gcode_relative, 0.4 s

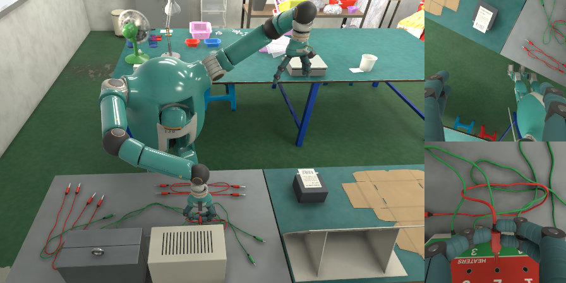R 563 -85 96, 7 -2 -100, 38 93 0, 5, tips 0 -12 128, 12 8 130, -12 12 130. L 397 382 522, 0 0 -100, 0 -100 0, 126, tips 0 75 145, 12 -74 147, -12 -74 147. Base. Camera 1158 -351 1052, -67 35 -65, 45 89 2

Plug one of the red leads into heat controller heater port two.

T1 G91 G1 X17.3 Y-7.3 Z0.1 A0.2 B0.4 C0.5 S0.0
